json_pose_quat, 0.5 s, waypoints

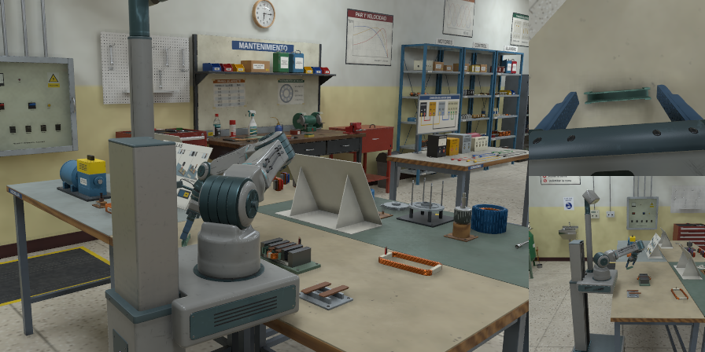R 267 606 900, -31 22 -92, 58 82 0, 110. Base. Camera -566 -989 1412, 58 79 -17, 81 -59 1
{"arm": {"position": [0.267, 0.606, 0.900], "rotation": [0.186, -0.298, -0.934, -0.057], "gripper": 0.110}, "base": [0.000, 0.000, 0.000]}

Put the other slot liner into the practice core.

{"arm": {"position": [0.266, 0.607, 0.876], "rotation": [0.187, -0.299, -0.934, -0.057]}}
